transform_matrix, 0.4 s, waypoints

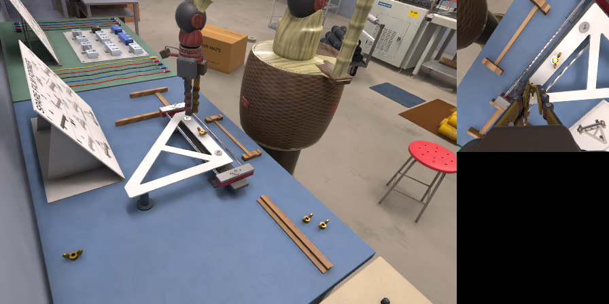R 455 94 114, -1 1 -100, 60 80 0, 14. Base. Camera 702 879 605, -36 -69 -63, -92 38 11
matrix: -0.800 0.600 -0.014 0.455 0.600 0.800 0.011 0.094 0.018 0.000 -1.000 0.114; gripper: 0.014
base: 0.000 0.000 0.000

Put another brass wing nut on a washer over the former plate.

matrix: -0.806 0.592 -0.004 0.460 0.592 0.806 -0.001 0.085 0.003 -0.004 -1.000 0.105; gripper: 0.008
